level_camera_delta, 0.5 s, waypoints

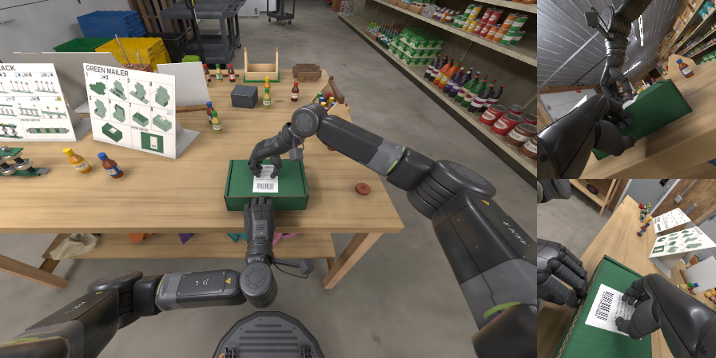R -9 451 424, -1 100 1, -98 -1 20, 30, tips 15 25 124, 21 69 125, 4 70 125, -12 70 122, -27 72 109. L -4 501 322, 3 69 72, 5 72 -69, 16, tips 15 -31 125, 21 -63 125, 4 -61 125, -13 -63 122, -28 -64 110. Base. Head 0 46. Camera 1382, 0 75 67, 100 0 0

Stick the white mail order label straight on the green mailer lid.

R501503464499500500501t500500500i500500500m501500501l500501500 L500500501500500500502t500500500m499496501r500500500 B500500500
